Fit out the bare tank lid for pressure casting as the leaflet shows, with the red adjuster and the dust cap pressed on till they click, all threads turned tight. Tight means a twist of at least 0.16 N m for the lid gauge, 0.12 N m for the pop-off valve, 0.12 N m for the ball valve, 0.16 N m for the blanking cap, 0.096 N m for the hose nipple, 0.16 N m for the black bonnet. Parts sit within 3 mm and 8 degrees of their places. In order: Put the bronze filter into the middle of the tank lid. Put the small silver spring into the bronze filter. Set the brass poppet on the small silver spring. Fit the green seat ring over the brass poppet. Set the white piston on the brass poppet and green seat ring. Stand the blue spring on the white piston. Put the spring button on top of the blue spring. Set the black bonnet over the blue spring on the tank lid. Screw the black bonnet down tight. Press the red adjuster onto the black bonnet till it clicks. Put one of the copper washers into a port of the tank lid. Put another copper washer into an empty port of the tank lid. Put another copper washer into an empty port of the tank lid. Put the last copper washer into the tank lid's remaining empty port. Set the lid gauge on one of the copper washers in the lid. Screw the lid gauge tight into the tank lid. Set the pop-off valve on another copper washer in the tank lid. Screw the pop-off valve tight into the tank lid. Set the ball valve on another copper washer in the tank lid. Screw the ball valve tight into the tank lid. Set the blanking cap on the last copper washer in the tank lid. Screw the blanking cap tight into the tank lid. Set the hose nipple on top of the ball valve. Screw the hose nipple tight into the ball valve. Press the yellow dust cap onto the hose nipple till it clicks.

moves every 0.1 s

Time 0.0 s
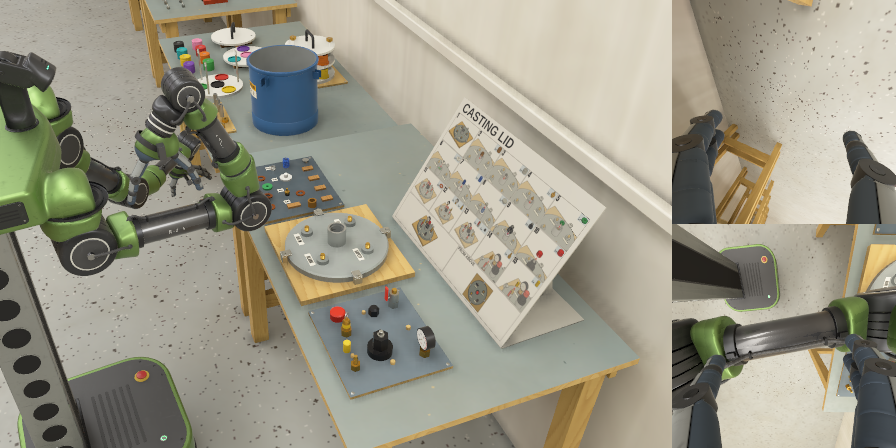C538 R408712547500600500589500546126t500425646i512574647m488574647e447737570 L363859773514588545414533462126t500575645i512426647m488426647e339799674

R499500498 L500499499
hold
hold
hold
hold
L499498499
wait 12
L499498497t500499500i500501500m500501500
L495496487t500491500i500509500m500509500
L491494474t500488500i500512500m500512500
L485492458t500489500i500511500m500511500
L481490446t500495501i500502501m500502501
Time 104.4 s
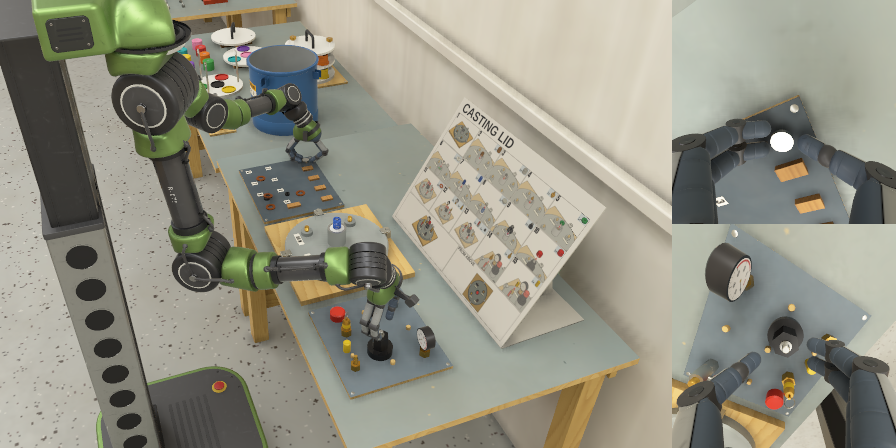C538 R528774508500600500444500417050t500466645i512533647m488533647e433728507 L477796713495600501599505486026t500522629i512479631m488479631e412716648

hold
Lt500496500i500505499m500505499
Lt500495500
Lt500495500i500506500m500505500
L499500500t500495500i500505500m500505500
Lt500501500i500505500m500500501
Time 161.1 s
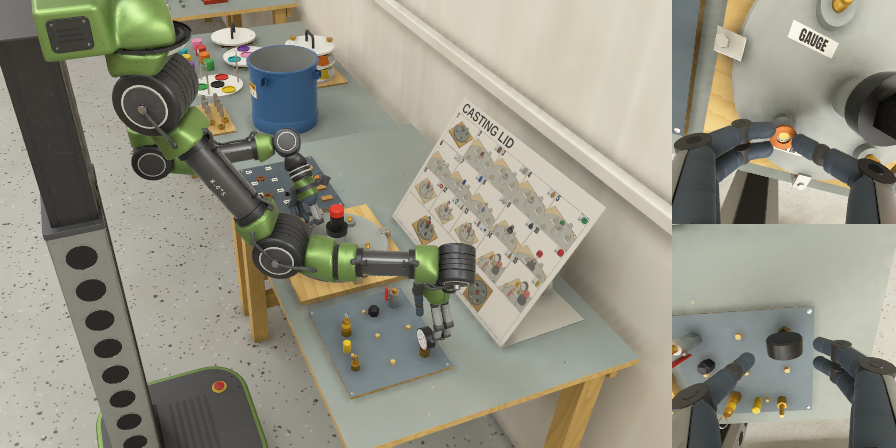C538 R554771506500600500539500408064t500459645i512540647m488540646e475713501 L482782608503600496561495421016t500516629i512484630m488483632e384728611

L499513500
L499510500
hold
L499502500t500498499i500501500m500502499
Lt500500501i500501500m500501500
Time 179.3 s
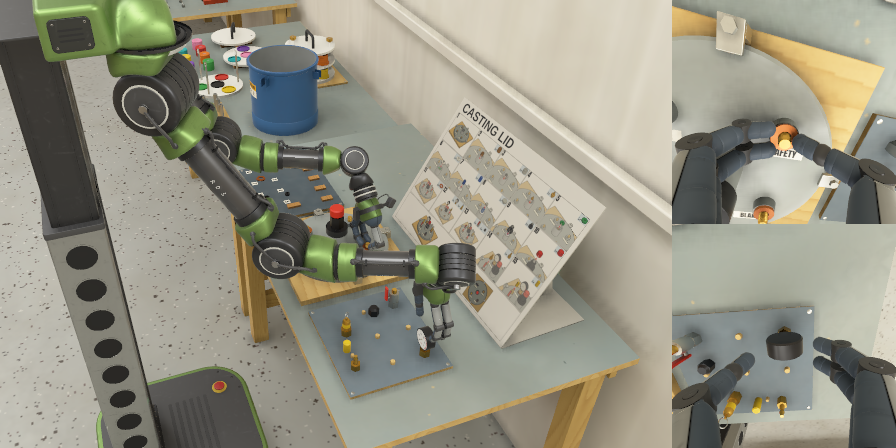C538 R554771506500600500539500408064t500459645i512540647m488540646e475713501 L524785590502600495549495413015t500517629i512484631m488485631e428717610

Lt500501500i500499500m500499500
Lt500503500i500498500m500498500
Lt500504500i500496500m500496500
Lt500505500i500495500m500495500
Lt500503500m500495500
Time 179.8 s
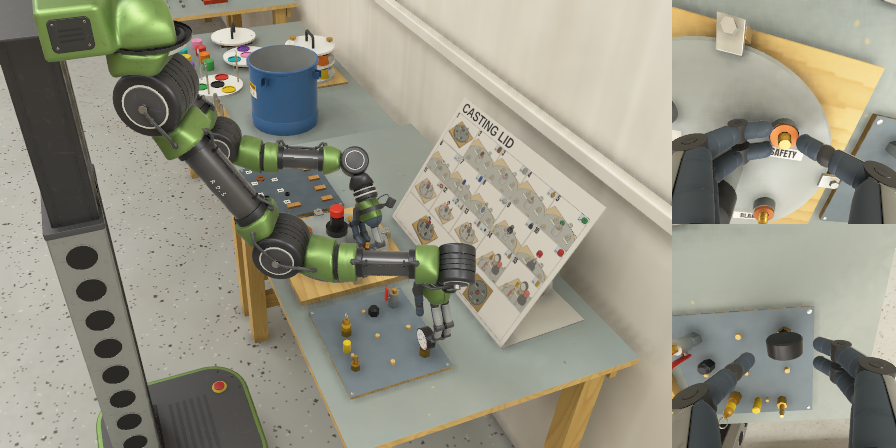C538 R554771506500600500539500408064t500459645i512540647m488540646e475713501 L524785590502600496549495413024t500521629i512480631m488481631e428717610

Li500498500
hold
Lm500500499
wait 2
L499490501
L498480502500499500500t500504500i500496499m500496500
L494469512500495500500t500505500m500495500
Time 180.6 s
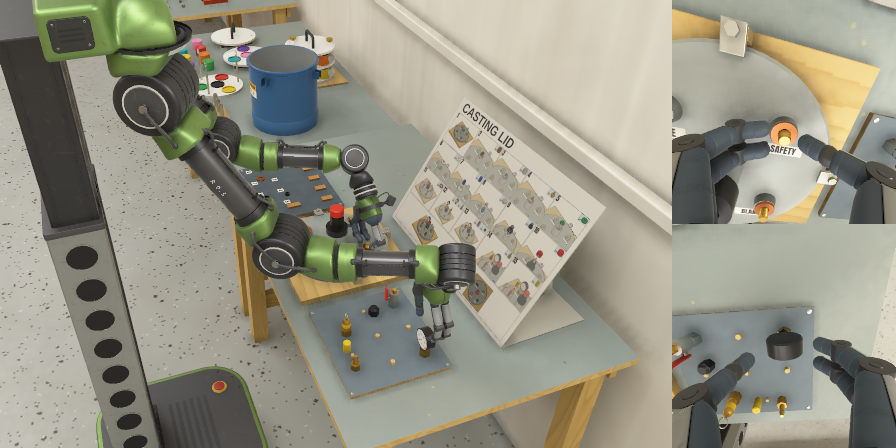C538 R554771506500600500539500408064t500459645i512540647m488540646e475713501 L524783590502600496549495413027t500523629i512478631m488479630e427718610

L487465524500491500500i500496500
L480470539500488500500i500498500
L474478551500486500500
L469487559500486500500m500499500
L466493561500485500500
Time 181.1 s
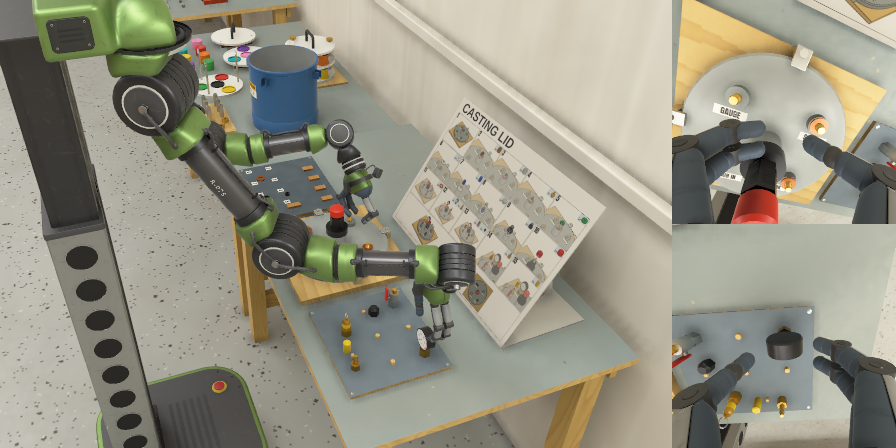C538 R554771506500600500539500408064t500459645i512540647m488540646e475713501 L516772605503600496562495422036t500527630i512474631m488474631e416723614

L464499561500485500500
L463502560500485500500
L462505559500485500500
L461506558501485500500
L459508556501485500500
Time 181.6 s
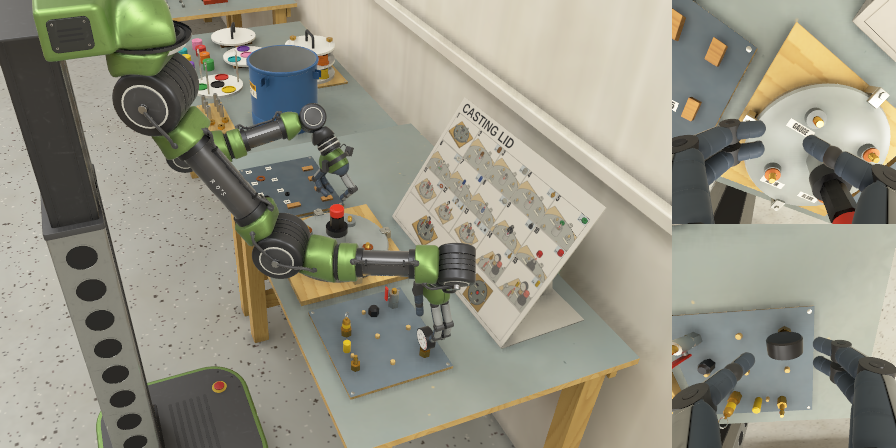C538 R554771506500600500539500408064t500459645i512540647m488540646e475713501 L500773630505600496578494438036t500527630i512474631m488474631e402726617

L458509556501485500500
L456510554500485501500
L455511553500485501500
L454512552501485501500
L453513551501485500500
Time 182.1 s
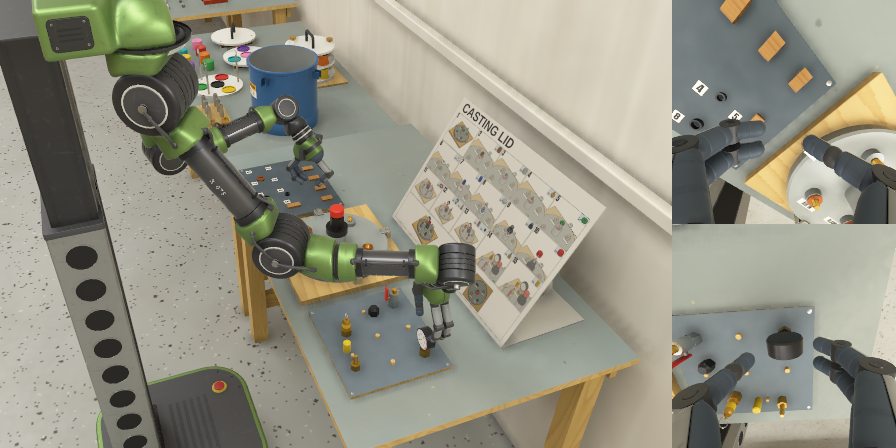C538 R554771506500600500539500408064t500459645i512540647m488540646e475713501 L482777653505600497590494456036t500527630i512474631m488474631e391728615

L451513549501485500500
L450514548501485500500
L450515546501485500500
L449516545500485501500
L448517544500486501500
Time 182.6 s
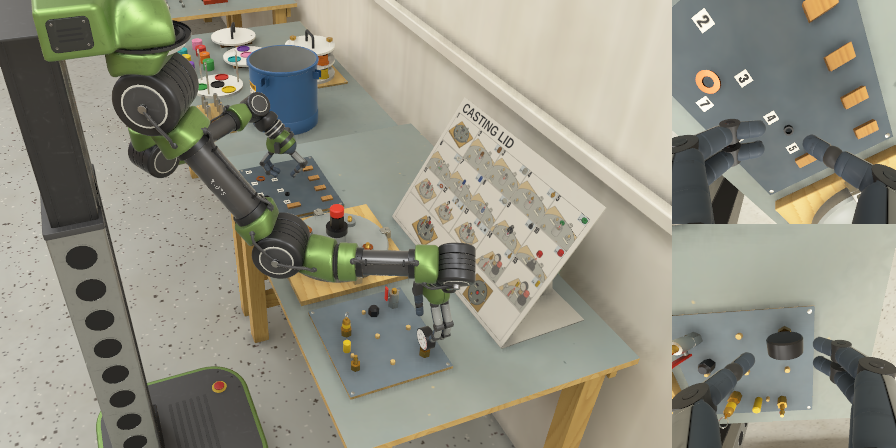C538 R554771506500600500539500408064t500459645i512540647m488540646e475713501 L461783673506600498597494477036t500527630i512474631m488474631e385728612

L448518542500486501500
L454518536501487501500
L462517528501489500500
L476511517
L487506508
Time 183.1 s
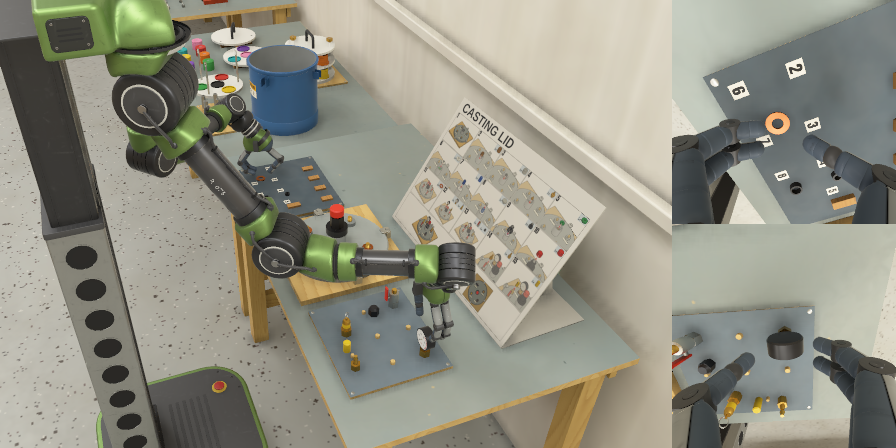C538 R554771506500600500539500408064t500459645i512540647m488540646e475713501 L443790687506600499600494494036t500527630i512474631m488474631e384728611

hold
hold
hold
L500505500
L500511500
L499515500
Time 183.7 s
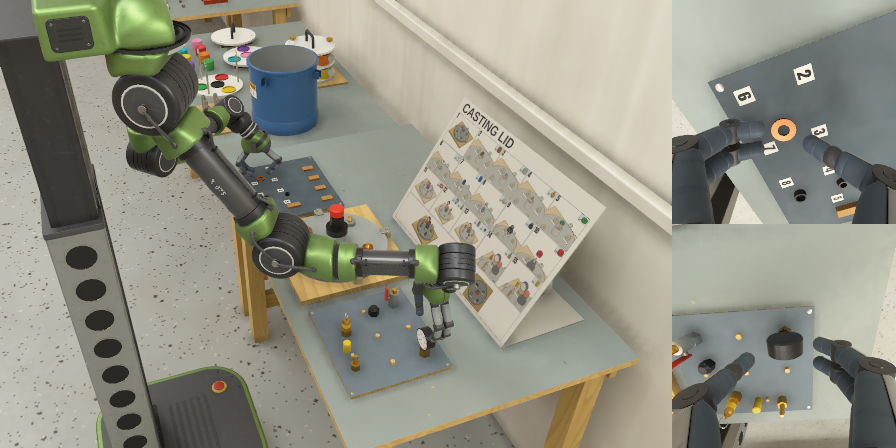C538 R554771506500600500539500408064t500459645i512540647m488540646e475713501 L442792687506600500600494494036t500527630i512474631m488474631e384728611

L499514500
L499509499
hold
L499501499
Lt500496500i500504500m500504500
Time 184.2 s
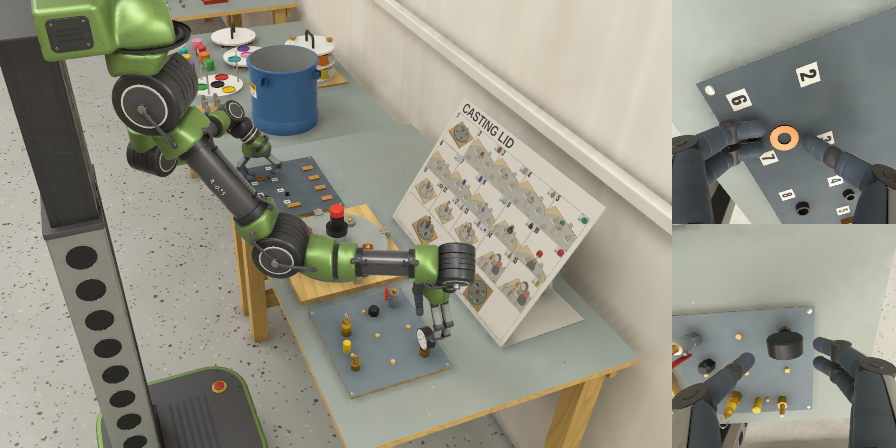C538 R554771506500600500539500408064t500459645i512540647m488540646e475713501 L442796687506600500600494494036t500527630i512474630m488474630e384728612

L499501500t500495500i500505500m500505500
Lt500495500
Lt500495500i500504501m500504501
Lt500495500i500504501m500504501
Lt500495500i500504500m500504500
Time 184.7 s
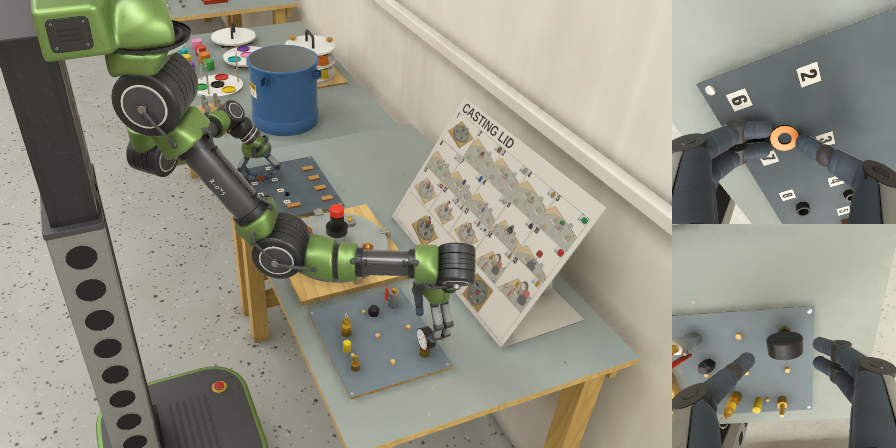C538 R554771506500600500539500408064t500459645i512540647m488540646e475713501 L442796687506600500600494494021t500519629i512481631m488480630e384728612

Lt500495500i500505500m500505500
Lt500495500i500505500m500505500
Lt500499500i500501500m500500501
Lt500499499i500501499m500501499
Lt500498498i500502498m500502498
hold
Lt500497499i500503499m500503499
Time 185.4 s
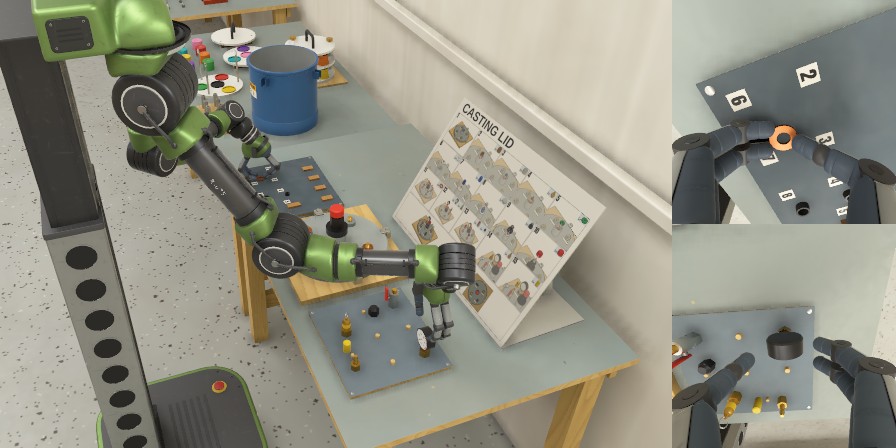C538 R554771506500600500539500408064t500459645i512540647m488540646e475713501 L442796688506600500600494494016t500516629i512483630m488483630e384728612

hold
hold
L499494499
L501487498500501500500
L509477490500504500500
L519470481500508500500
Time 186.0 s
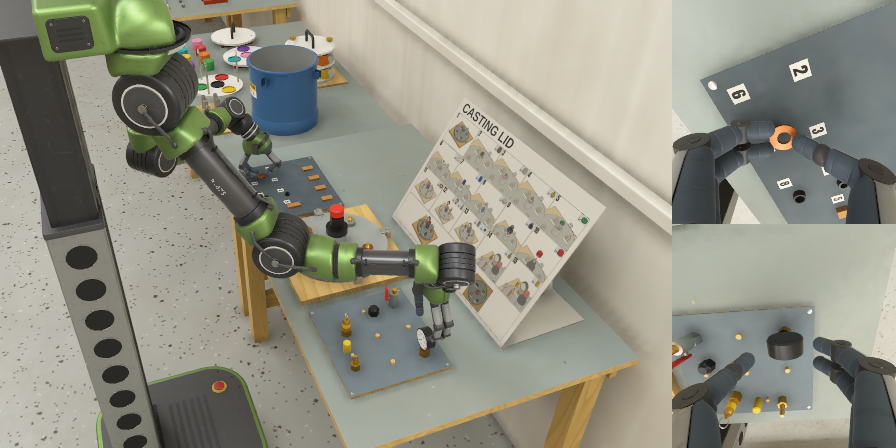C538 R554771506500600500539500408064t500459645i512540647m488540646e475713501 L444791686506600500600494492016t500516629i512483630m488483630e384728611

L530470468500512500500
L539473459500514500500
L545478453500515500500
L548482451499515500500
L549486450499515500500
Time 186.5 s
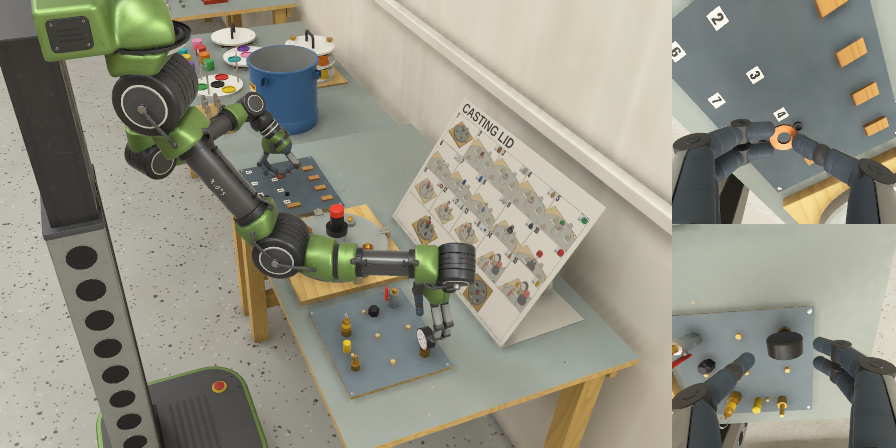C538 R554771506500600500539500408064t500459645i512540647m488540646e475713501 L462781668505600499596495472016t500516629i512483630m488483630e383728610

L549489450499515499500
L549491449499515499500
L549493449499515499500
L550494449500515499500
L550495449500515499500
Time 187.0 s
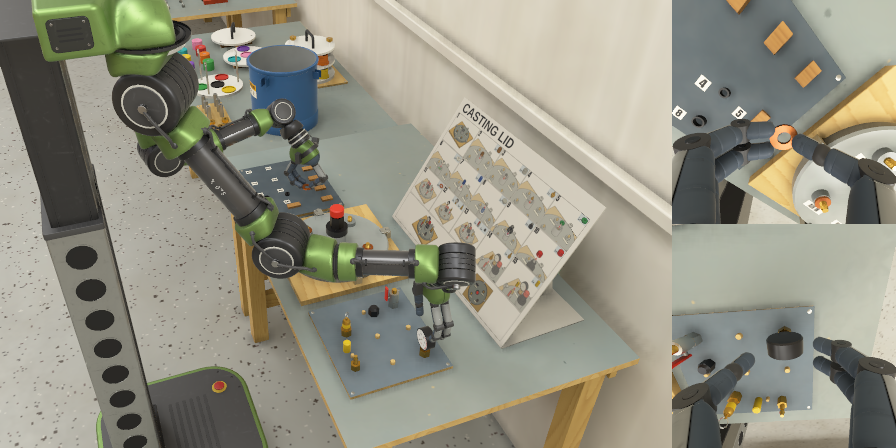C538 R554771506500600500539500408064t500459645i512540647m488540646e475713501 L483778648504600498587495452016t500516629i512483630m488483630e389728614

L550497449499515499500
L550498449499515500500
L550500449499515500500
L549502451499515499500
L542505457499514499500
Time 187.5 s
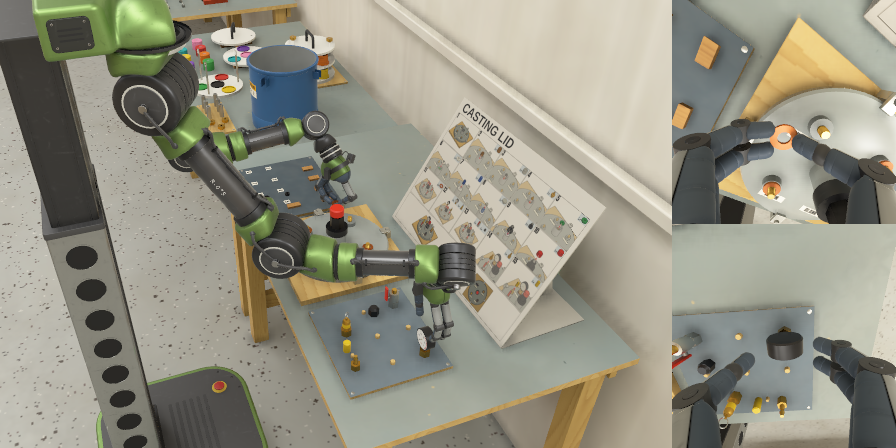C538 R554771506500600500539500408064t500459645i512540647m488540646e475713501 L505778627503600497575495434016t500516629i512483630m488483630e404726617

L533508465499511499500
L520506478500507499500
hold
L502500497
L499500500
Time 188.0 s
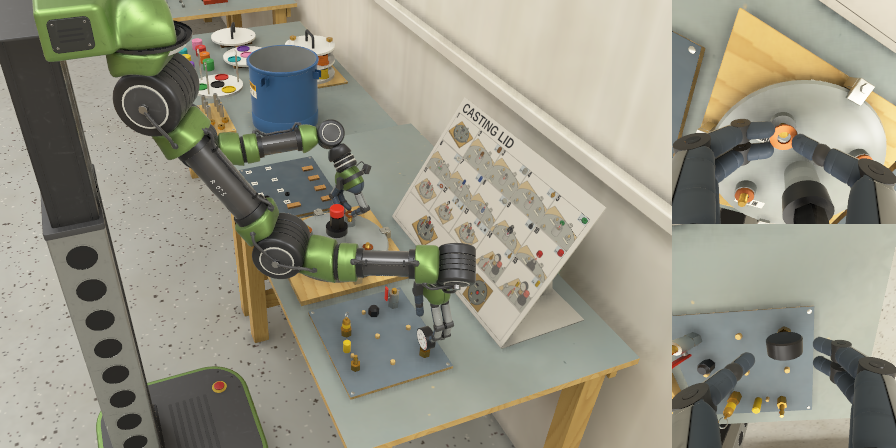C538 R554771506500600500539500408064t500459645i512540647m488540646e475713501 L512780619504600497569495428016t500516629i512483630m488483630e413724617

hold
hold
hold
L499505500
L499511500
L498514500
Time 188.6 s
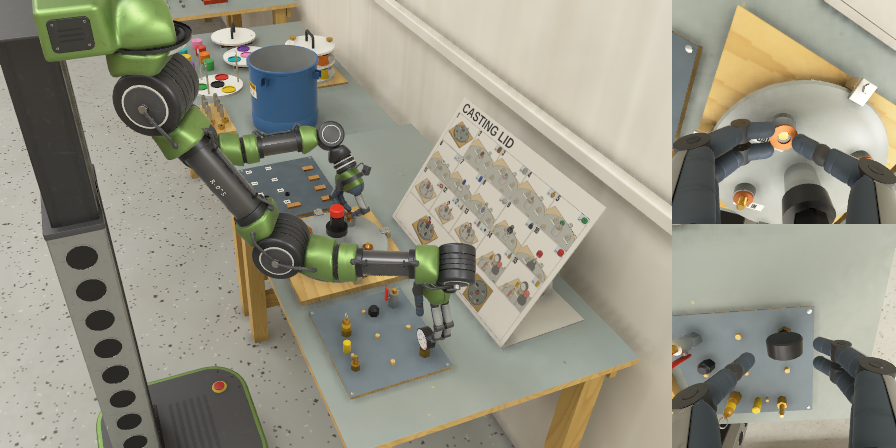C538 R554771506500600500539500408064t500459645i512540647m488540646e475713501 L512782619504600497569495428016t500516629i512483630m488483630e413724617

L499512500
L498508500t500496497m500502499
Lt500497498i500502499
Lt500499500i500501500m500501500
Lt500501500i500499500m500499500
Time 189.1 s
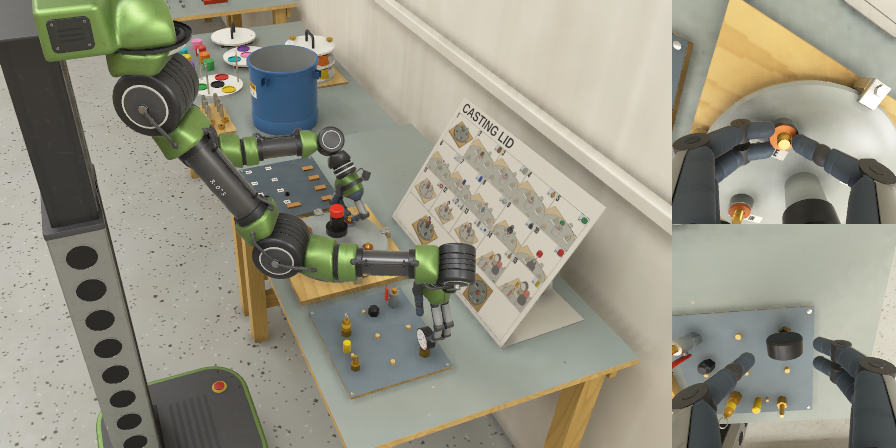C538 R554771506500600500539500408064t500459645i512540647m488540646e475713501 L512786619504600497569495428016t500516629i512483631m488483630e413724617

Lt500503500i500498500m500498500
Lt500504500i500496500m500496500
Lt500504500i500497500
Lt500504500
hold
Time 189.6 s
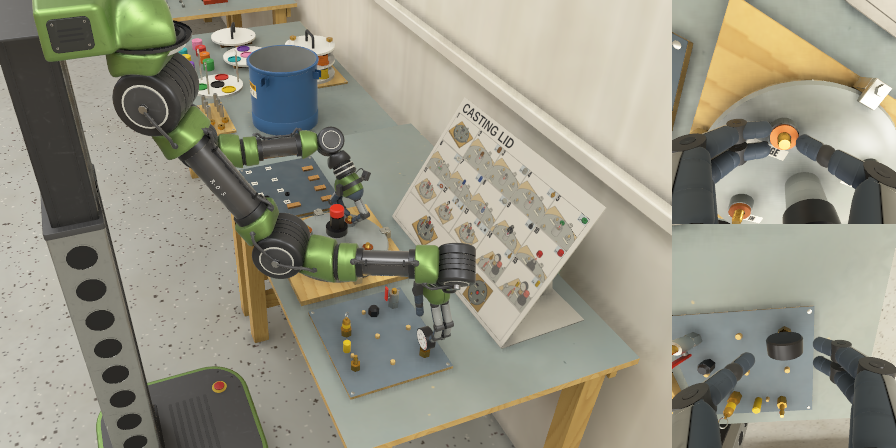C538 R554771506500600500539500408064t500459645i512540647m488540646e475713501 L512786619504600497569495428024t500521629i512480631m488479631e413724617

hold
hold
R498507500500501500500 L499490500
R497515500500502500500 L499481501
R497522500 L495469506
R498523500500502500500 L489463513500500501500
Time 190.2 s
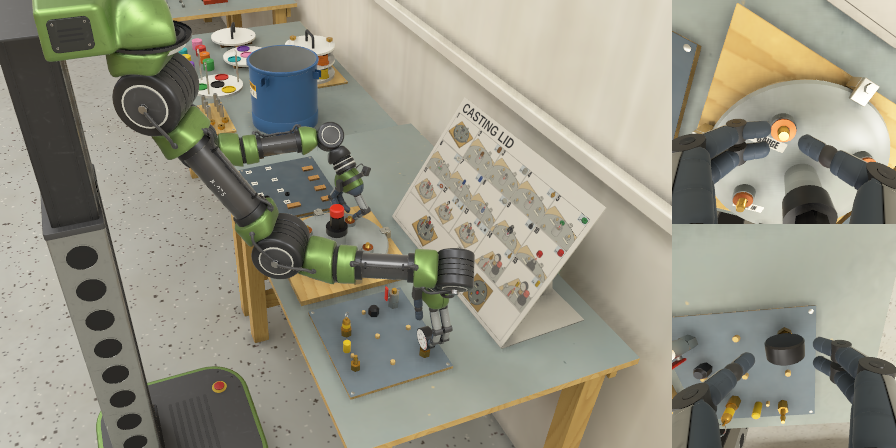C538 R554775506500600500537500407064t500459645i512540647m488540646e475713501 L512781619504600497569495428026t500522629i512479631m488479631e412724617

R498520501 L479461524
R498516501 L471464534501500501500
R499509501 L464470542501500501500
L461476546501500502500
L459481548501500502500
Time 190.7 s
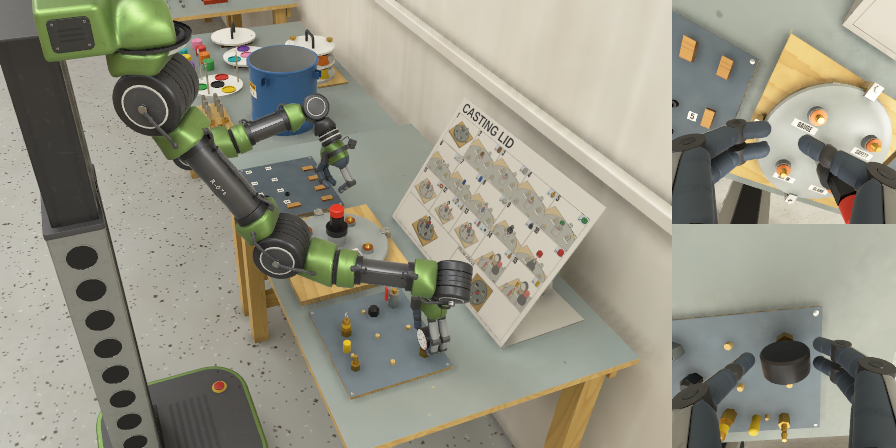C538 R554782506500600500536500407064t500459645i512540647m488540646e475713501 L500767633503600497569496428026t500522629i512479631m488479631e406726619

L458485549
L458488550501500501500
L458490550501500502500
L458492550502500502500
L459494548
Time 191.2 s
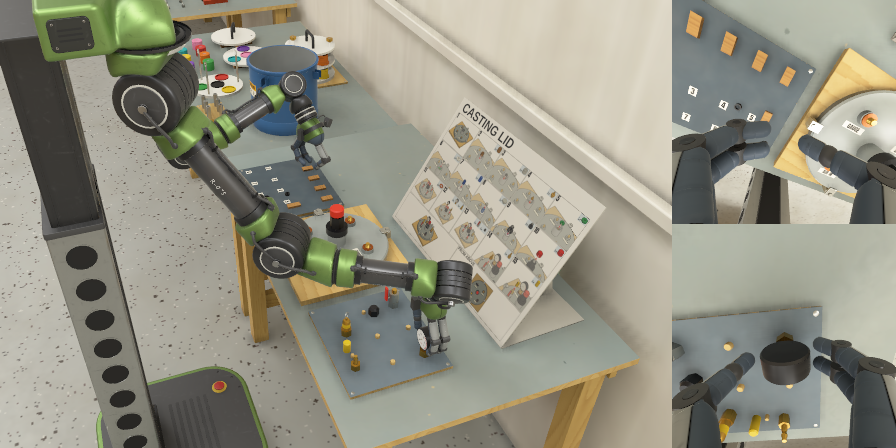C538 R554782506500600500536500407064t500459645i512540647m488540646e475713501 L483761653501600499569498428026t500522629i512479631m488479631e399727621

L463496543
L470497535501500501500
L480498522
hold
hold
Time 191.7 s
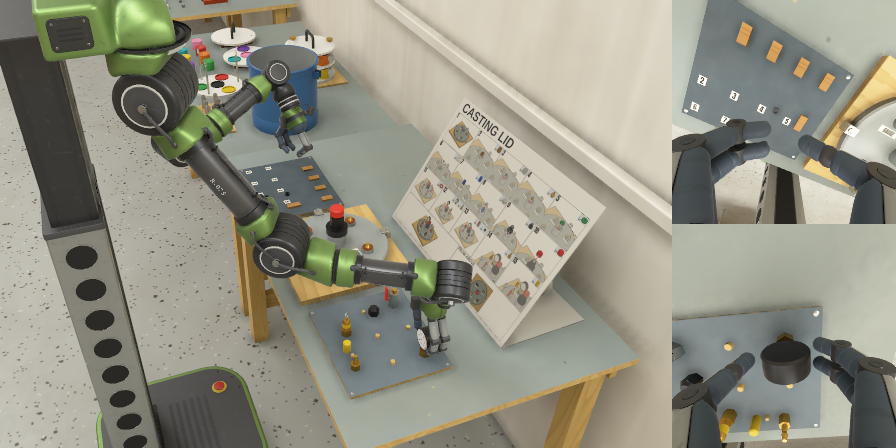C538 R554782506500600500536500407064t500459645i512540647m488540646e475713501 L471760667501600500569499428026t500522629i512479631m488479631e397727623

hold
hold
Rt500505500i500495500m500495500
hold
Rt500505500i500495500m500495500
Rt500505500i500495500m500495500
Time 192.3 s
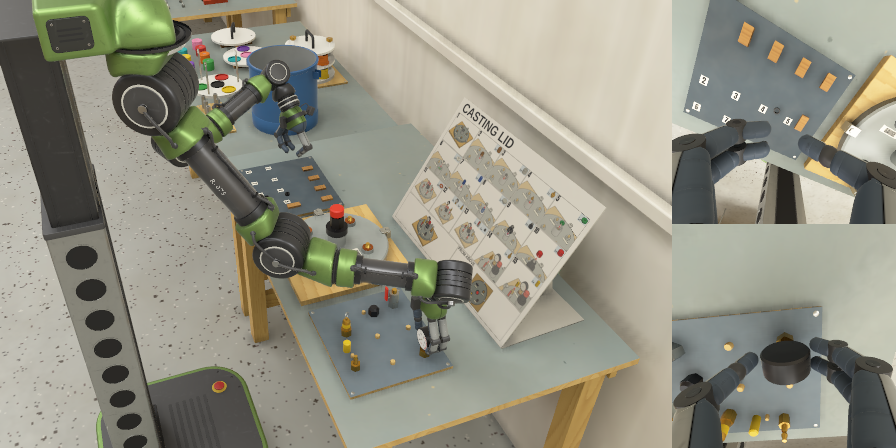C538 R554782506500600500536500407055t500463645i512535647m488535646e475713501 L471760667500600500569500428026t500522629i512479631m488479631e397727623

Rt500505500i500495500m500495500
Rt500505500i500495500m500495500
Rt500505500i500495500m500499500
Rt500503500i500498500m500498500
Rt500508498i500494498m500493498
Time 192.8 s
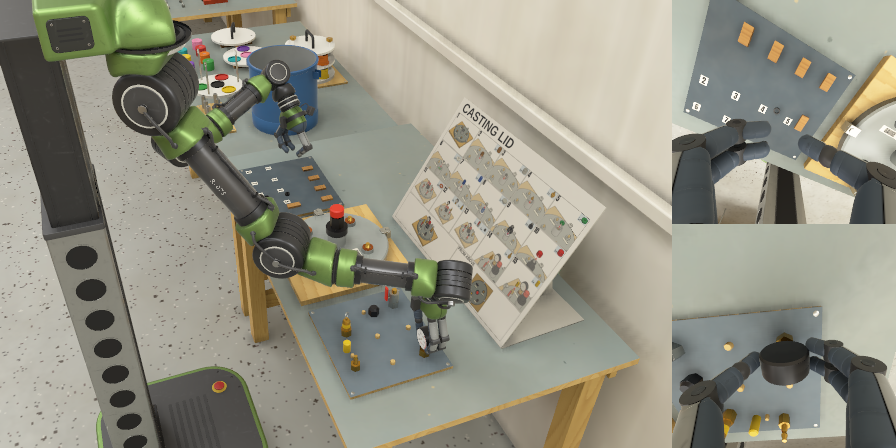C538 R554782506500600500536500407048t500467646i512532647m488533647e475713501 L471760667500600500569500428026t500522629i512479631m488479631e397727623

Rt500514496i500489497m500488497
Rt500515496i500488497m500487497
Rt500515496i500488497m500487497
hold
hold
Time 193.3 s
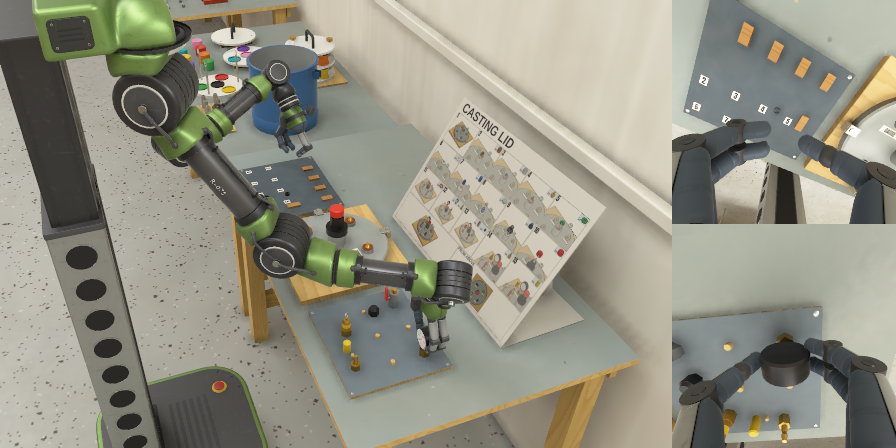C538 R554782506500600500536500407045t500469645i512530646m488532646e475713501 L471760667500600500569500428026t500522629i512479631m488479631e397727623

R499490500i500488498
R498481502
R495472511
R490467524
R485467539
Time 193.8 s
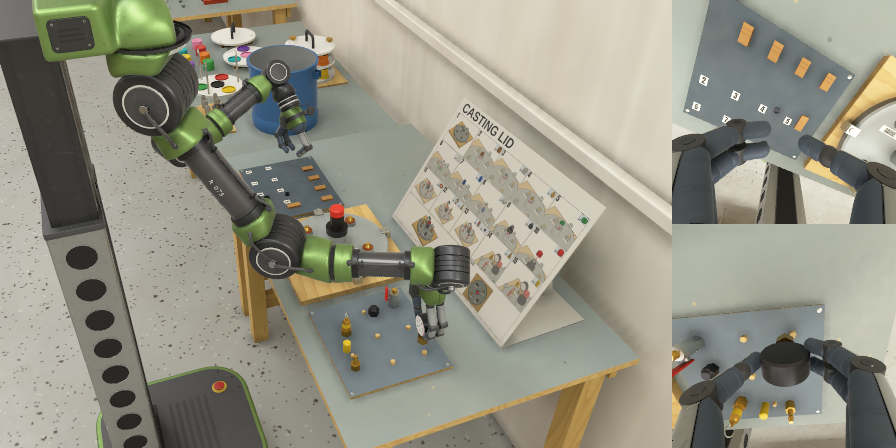C538 R552773511500600500536500407045t500469645i512530646m488532646e473715502 L471760666500600500569500428026t500522629i512479631m488479631e397727623

R481469550500499500500
R478474557500498500500
R478477560500496500500
R477480561500495500500
R477483561500493500500
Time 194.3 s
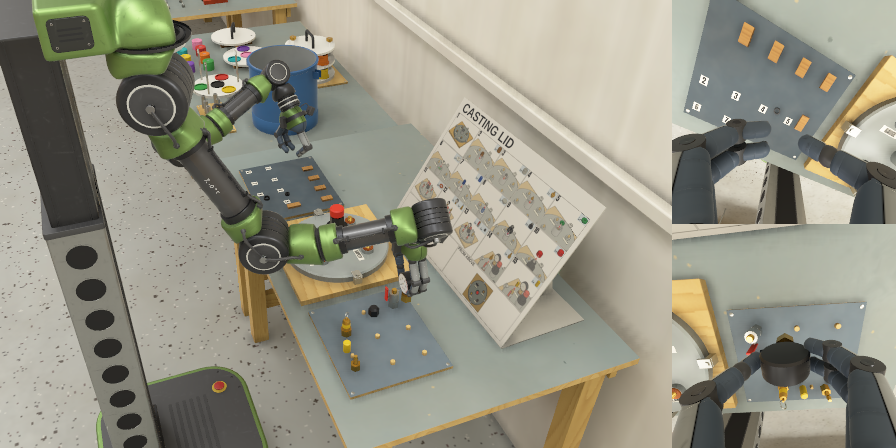C538 R543763535500600499540499408045t500469645i512530646m488532646e465719511 L471760667500600500569500428026t500522629i512479631m488479631e397727623

R477484562501492500500
R476486562501492500500
R477487563501491500500
R477489563500491500500
R477490563500490501500
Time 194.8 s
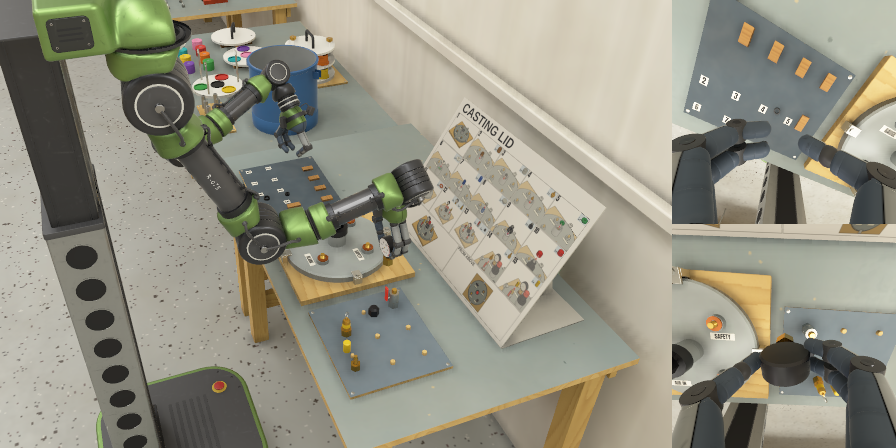C538 R533758561500600499552499414045t500469645i512530646m488532646e462720519 L471760667500600500569500428026t500522629i512479631m488479631e397727623

R476491563501490501500
R476493563501490500500
R476495563501490500500
R477497563500489500500
R477498563501488500500
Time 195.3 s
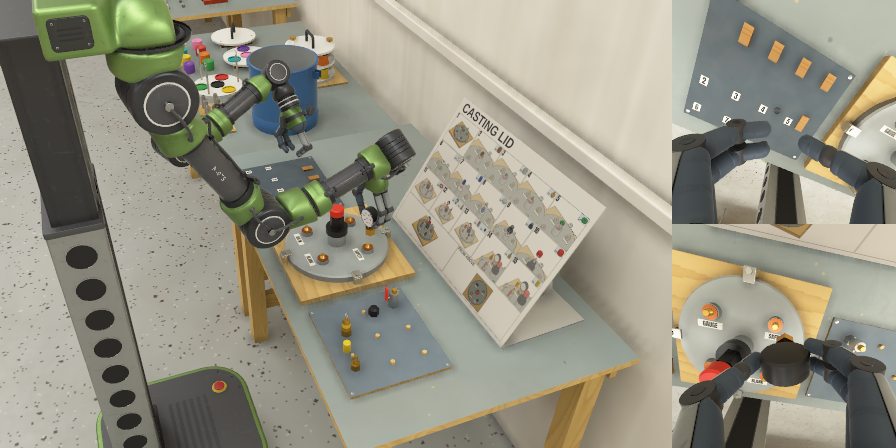C538 R524756588500600499564499423045t500469645i512530646m488532646e462718530 L471760667500600500569500428026t500522629i512479631m488479631e397727623

R477501563501487500500
R476505562501486500500
R477511561501485500500
R478517557501484500500
R483523545501485500500
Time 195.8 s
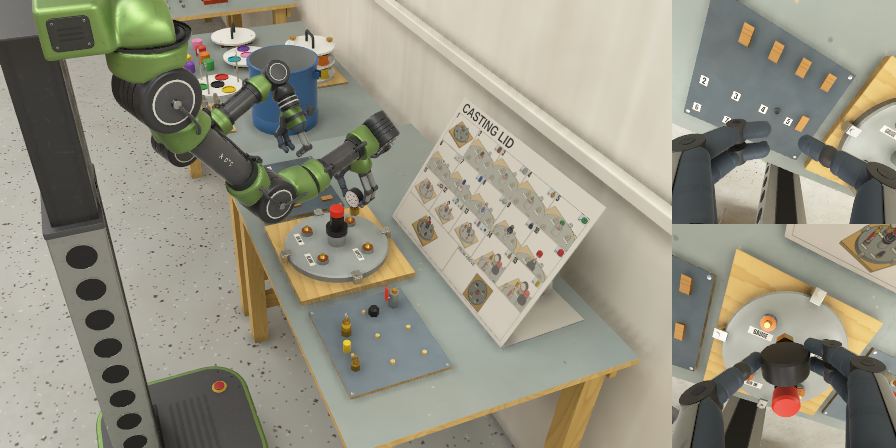C538 R514760614500600500579500439045t500469645i512530646m488532646e464712543 L471760667500600500569500428026t500522629i512479631m488479631e397727623

R487526530500487500500
R493520515500491500500
hold
hold
hold
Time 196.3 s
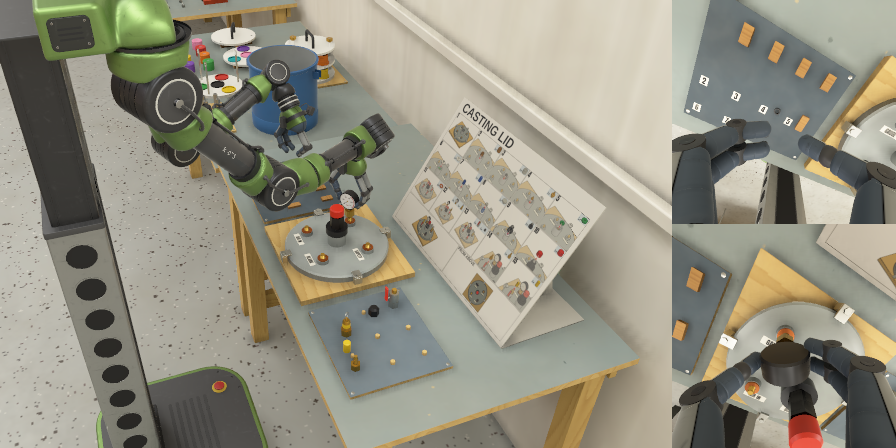C538 R512767620500600499585500447045t500469645i512530646m488532646e465708549 L471760667500600500569500428026t500522629i512479631m488479631e397727623

hold
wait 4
R500499497
hold
hold
hold
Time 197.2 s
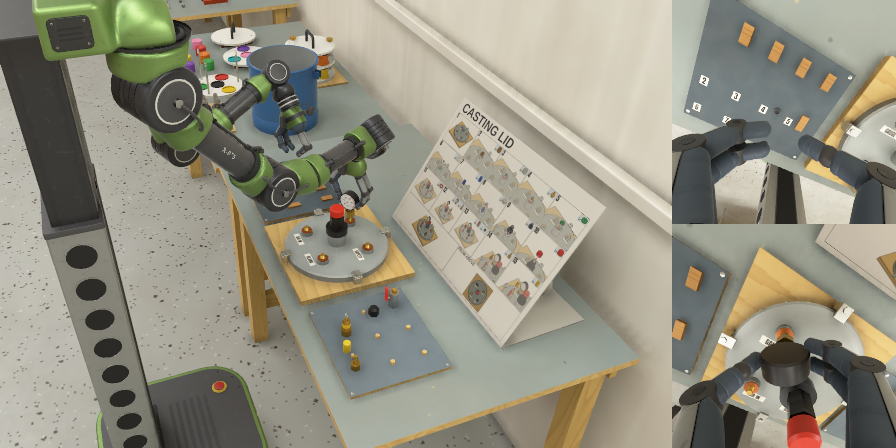C538 R512767619500600499585500447045t500469645i512530646m488532646e465708549 L471760667500600500569500428026t500522629i512479631m488479631e397727623

R499499499
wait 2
R499501500501498500500
R500504500501497500500
R500507500500497500500
R500508499500497500500
hold
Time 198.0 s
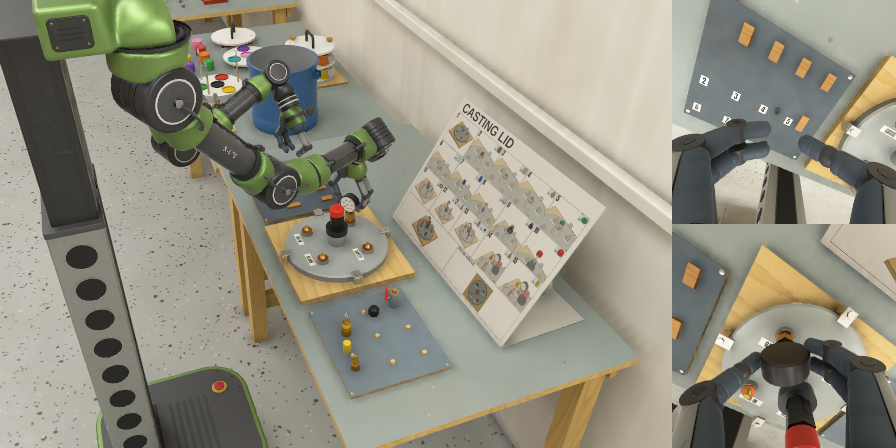C538 R512770620500600500587500450045t500469645i512530646m488532646e466708550 L471760667500600500569500428026t500522629i512479631m488479631e397727623

R499502499
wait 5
Rt500507499i500494499m500493499
Rt500499500i500499500m500499500
Rt500498500i500501500m500501500
Rt500497500i500503500m500503500
Rt500497500i500504500m500504500
Rt500495500i500507500m500505500
Rt500495501m500503500
